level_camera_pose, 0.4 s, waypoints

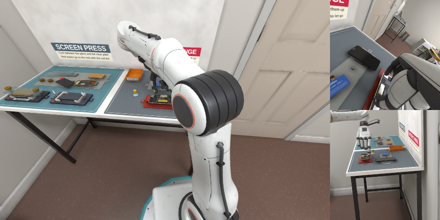R 1 398 540, 0 100 0, 100 0 -10, 48, tips 21 20 176, 21 117 178, 9 62 106, -14 57 94, -30 55 84. Camera 457, 0 71 71, 100 0 0
R500599385500600500600500490048t500500500i500500500m500500500r500500500l500500500

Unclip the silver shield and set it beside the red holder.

R497600382499600500600501490030t502511482i502480478
